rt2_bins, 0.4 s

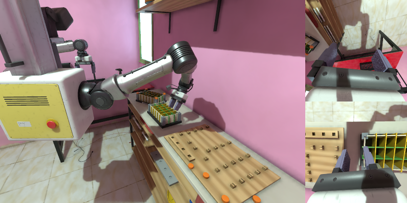R 249 -588 148, -29 44 -85, 82 57 1, 38. L 449 12 336, 0 0 -100, 0 100 0, 94. Base. Camera -563 -456 557, 91 0 -41, 0 -100 -1

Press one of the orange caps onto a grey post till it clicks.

0 61 94 128 113 117 177 141 128 128 128 128 128 128 0 128 128 128
